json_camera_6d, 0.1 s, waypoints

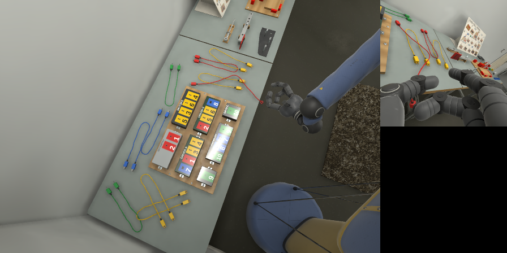R 414 -181 1126, -41 -66 63, 61 -71 -36, 0, tips 0 -20 167, 15 19 178, -15 -25 119. Base. Camera 2005, -5 -32 -95
{"arm": {"position": [0.414, -0.181, 1.126], "rotation": [-0.682, -0.238, -0.691, 0.608, -0.709, -0.356], "gripper": 0.000, "thumb": [0.000, -0.020, 0.167], "index": [0.015, 0.019, 0.178], "middle": [-0.015, -0.025, 0.119]}, "base": [0.000, 0.000, 0.000]}

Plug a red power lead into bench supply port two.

{"arm": {"position": [0.414, -0.173, 1.148], "rotation": [-0.690, -0.239, -0.683, 0.603, -0.711, -0.361], "gripper": 0.001, "thumb": [0.000, -0.021, 0.166], "index": [0.015, 0.018, 0.177], "middle": [-0.015, -0.026, 0.119]}, "base": [-0.001, 0.000, 0.000]}
